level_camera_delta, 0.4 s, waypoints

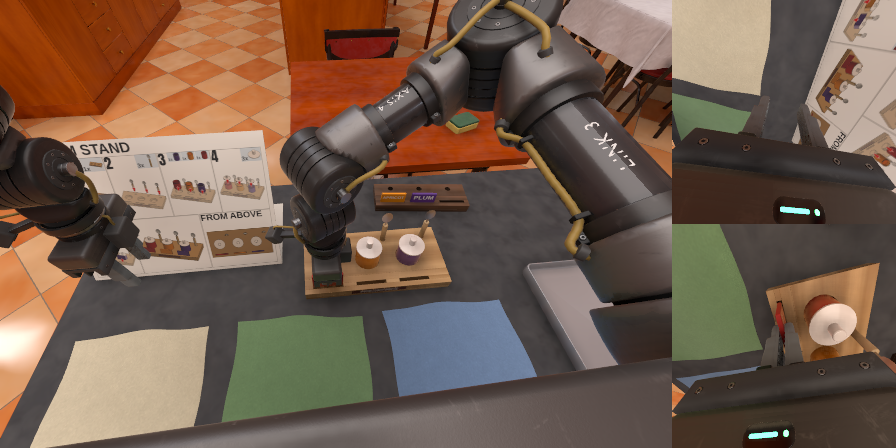R -18 513 257, 0 100 0, -10 0 100, 5. L -335 414 226, 0 100 0, -9 0 100, 40. Base. Head -7 53. Camera 585, 0 80 61, 100 0 0

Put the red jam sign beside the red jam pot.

R501504500500501500499 L501500500500500499500 B500500500
